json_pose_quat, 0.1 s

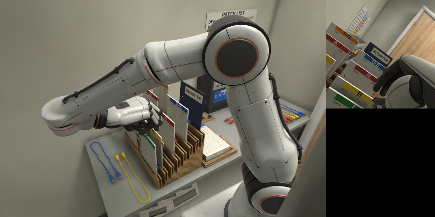R 410 179 284, 4 -50 -87, 8 -86 50, 12, tips 21 50 176, 33 83 178, 9 83 178, -14 57 94, -31 55 84. Base. Camera -100 373 705, 76 -37 -53, -44 -90 -1
{"arm": {"position": [0.410, 0.179, 0.284], "rotation": [0.260, 0.965, 0.042, 0.010], "gripper": 0.012, "thumb": [0.021, 0.050, 0.176], "index": [0.033, 0.083, 0.178], "middle": [0.009, 0.083, 0.178], "ring": [-0.014, 0.057, 0.094], "little": [-0.031, 0.055, 0.084]}, "base": [0.000, 0.000, 0.000]}

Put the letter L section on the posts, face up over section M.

{"arm": {"position": [0.408, 0.180, 0.267], "rotation": [0.266, 0.963, 0.043, 0.007], "thumb": [0.022, 0.051, 0.177], "middle": [0.010, 0.083, 0.177], "ring": [-0.014, 0.057, 0.093], "little": [-0.030, 0.055, 0.084]}}
